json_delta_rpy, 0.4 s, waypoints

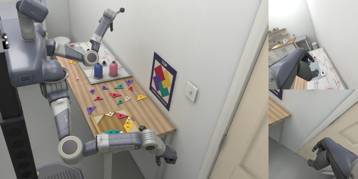R 476 -559 143, 0 0 -100, 100 0 0, 18, tips 15 24 125, 15 70 126, 7 43 74, -10 40 66, -22 39 60. L 603 432 388, 34 25 -91, 13 -97 -22, 17, tips 15 -25 124, 15 -70 125, 6 -43 74, -10 -40 66, -22 -39 60. Base. Camera -54 -1153 1094, 40 71 -58, 89 -44 8

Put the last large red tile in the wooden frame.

{"right": {"position": {"x": 0.0, "y": -0.1, "z": 0.2}, "grip": 0.18, "thumb": {"thumb_x": 0.2, "thumb_y": 0.0, "thumb_z": 0.0}, "index": {"index_x": -0.1, "index_y": -0.2, "index_z": 0.0}, "middle": {"middle_x": 0.0, "middle_y": -0.1, "middle_z": 0.0}, "ring": {"ring_x": 0.0, "ring_y": 0.0, "ring_z": -0.4}, "little": {"little_x": 0.7, "little_y": -0.2, "little_z": -0.6}}, "left": {"position": {"x": 27.2, "y": -29.4, "z": -1.3}, "rotation": {"roll": 6.4, "pitch": -5.5, "yaw": -6.8}, "grip": 0.17, "thumb": {"thumb_x": 0.0, "thumb_y": 0.1, "thumb_z": 0.0}, "index": {"index_x": -0.2, "index_y": -0.1, "index_z": 0.0}, "middle": {"middle_x": -0.1, "middle_y": 0.0, "middle_z": 0.1}, "ring": {"ring_x": 0.0, "ring_y": -0.7, "ring_z": -0.2}, "little": {"little_x": 1.0, "little_y": 0.0, "little_z": -0.3}}, "base": {"forward": -0.2, "left": 0.2, "turn_left": 0.0}}
